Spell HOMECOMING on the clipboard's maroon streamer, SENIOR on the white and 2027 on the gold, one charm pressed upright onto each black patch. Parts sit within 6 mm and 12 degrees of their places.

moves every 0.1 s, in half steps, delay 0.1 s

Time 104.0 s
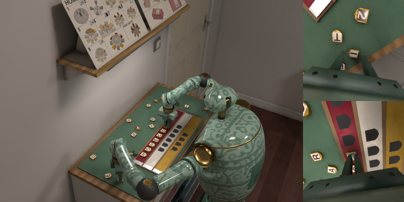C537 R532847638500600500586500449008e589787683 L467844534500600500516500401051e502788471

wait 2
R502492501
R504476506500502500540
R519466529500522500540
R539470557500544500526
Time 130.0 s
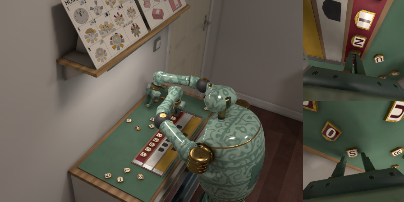C537 R501848693465592483544500410046e590798683 L550846670514596524413500550007e522792587

hold
hold
R501498498500500500460
R500498500500500500460
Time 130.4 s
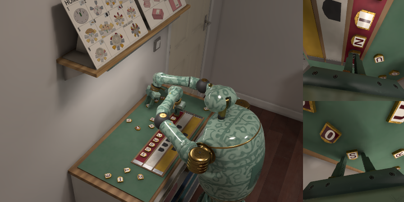C537 R501849693465592482544500410032e590799683 L550846670514596524413500550007e522792587

R500498500500500500468
hold
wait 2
L501490498
L496474494499498502540
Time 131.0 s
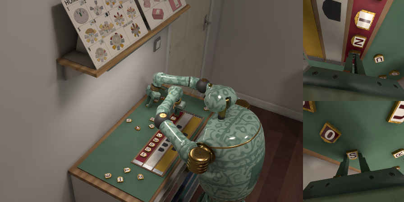C537 R501849693465592482544500410029e590799683 L550846670514596524413500550007e522792587

L475470468499494502540
R501494498 L453478437497488501530
R501476498 L431488409495484502500
R502456492500496500500 L422496396492482503500
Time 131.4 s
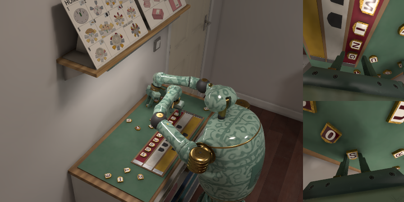C537 R501848693465592482544500410029e590798684 L543841661511596524410499545051e510788578

R510454460500476500500 L416498388492480503500e419474405
R517464424500454500500 L417500387493480501500e430472402
R522482391500434500500 L417500387493480501500e439480397
R526492373500424500500 L416500388490480502500
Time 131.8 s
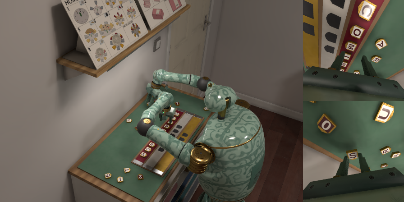C537 R503840683469592476563500422029e591795684 L526841639506598521405499532051e495783557

R528500363498418499500 L414500388490480502500
R528500363498418499500e471502482 L416500388491480500500
R528500363498418499500 L416500388493480501500
R530500364499418497500 L414498388492478503500
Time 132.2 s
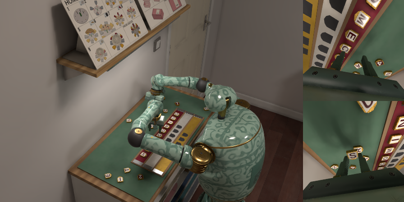C537 R509840655487592463595501469029e586796681 L509841616503599517402500518051e487782534

R530498364499420497500 L416498388491480500500
R528498363500420500500 L416500388491480500500
R528498365500420500500 L418500389491480500500
R528500365498418499500 L416498388491480500500
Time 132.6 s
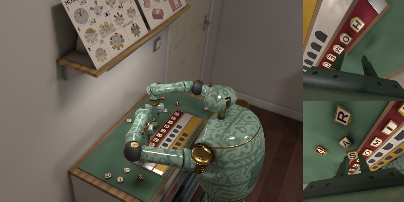C537 R515840627510592463596500527029e575797670 L491841593500599512400500503051e486782511

R529500367498420499500 L416498388491480500500
R528500369500422500500 L414500388491478500500
R524502385500432500500 L416500388491478500500
R518504411500448500500 L416498388491480500500
